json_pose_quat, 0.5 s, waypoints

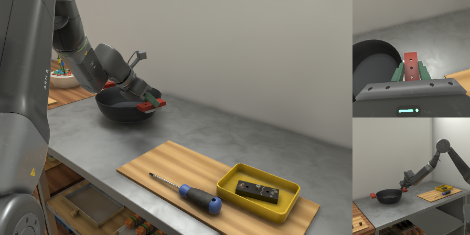R 189 675 957, 52 45 -72, 66 -75 0, 36. Base. Camera 295 -232 1312, -2 91 -41, 100 3 1
{"arm": {"position": [0.189, 0.675, 0.957], "rotation": [0.131, -0.869, -0.325, -0.349], "gripper": 0.036}, "base": [0.000, 0.000, 0.000]}

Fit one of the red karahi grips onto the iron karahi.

{"arm": {"position": [0.189, 0.675, 0.955], "gripper": 0.047}}
